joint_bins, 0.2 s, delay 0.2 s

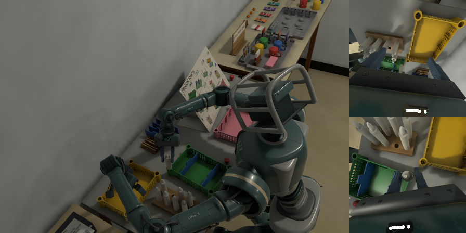R joints 79 11 -77 77 -79 77 -51, 458 90 120, -21 48 -85, 92 40 0, 34. L joints 101 61 -91 89 -71 93 -65, 478 316 197, -3 -26 -97, 100 -8 -1, 110. Torso joints 264. Base. Camera -150 789 1291, 43 -57 -70, -85 -52 -10

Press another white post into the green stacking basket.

137 126 133 128 134 136 132 78 128 128 128 128 128 128 128 255 128 128 128 128
